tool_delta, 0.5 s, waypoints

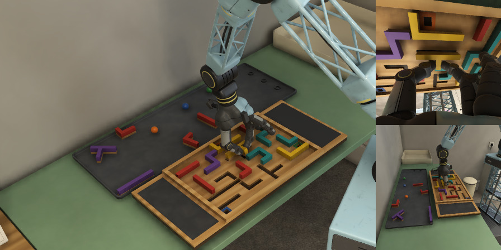R 88 1155 1368, 22 97 -4, 74 -14 66, 8, tips 0 -17 176, 30 101 173, 0 15 178, -30 102 173. Base. Camera 1231, -4 61 79, 100 7 0

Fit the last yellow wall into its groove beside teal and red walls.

R502496504502507501492t500506498i500500500m500491497r500500500 B500500500
